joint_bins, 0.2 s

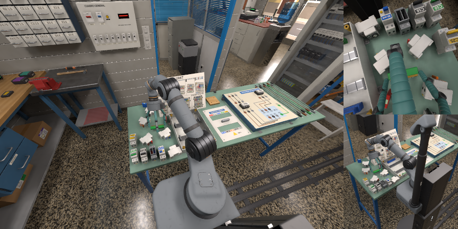R joints 16 -30 56 67 -21 102 137, 524 91 54, -49 7 -87, -31 92 25, 116. Torso joints 761. Base. Camera 16 145 734, 65 -21 -73, -30 -95 0

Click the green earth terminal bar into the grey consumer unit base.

127 130 126 126 125 133 126 205 128 128 128 128
